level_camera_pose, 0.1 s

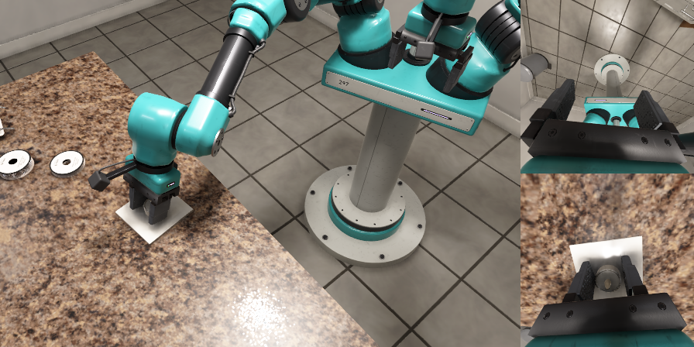R -209 656 474, -22 94 -26, -77 0 64, 44. L 290 440 619, 0 100 0, -77 0 64, 94. Camera 680, 1 76 65, 100 -1 0
R448664368478594474423500564044 L572610405500600500423500564094

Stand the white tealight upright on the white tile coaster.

R448664368478594474423500564052
